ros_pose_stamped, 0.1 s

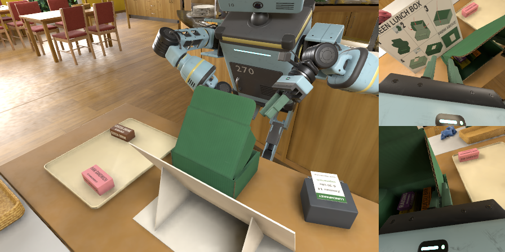R 568 -27 913, 94 -2 -33, -2 -100 -2, 2. L 560 240 1063, 70 -34 -63, -65 -66 -36, 27. Base. Camera 1167 446 1419, -65 -53 -54, -61 79 -3
right_pose: {position: {x: 0.5683, y: -0.0270, z: 0.9126}, orientation: {x: -0.817, y: 0.014, z: -0.577, w: 0.000}}
right_gripper: {position: 0.0022}
left_pose: {position: {x: 0.5597, y: 0.2402, z: 1.0631}, orientation: {x: -0.806, y: 0.409, z: -0.428, w: 0.009}}
left_gripper: {position: 0.0266}
base: {forward: 0.0000, left: 0.0000, turn_left: 0.000}

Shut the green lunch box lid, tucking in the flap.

right_pose: {position: {x: 0.5681, y: -0.0252, z: 0.9092}, orientation: {x: -0.823, y: 0.010, z: -0.568, w: 0.004}}
right_gripper: {position: 0.0002}
left_pose: {position: {x: 0.5738, y: 0.2360, z: 1.0792}, orientation: {x: -0.768, y: 0.482, z: -0.421, w: 0.008}}
left_gripper: {position: 0.0316}
base: {forward: 0.0001, left: -0.0002, turn_left: 0.000}
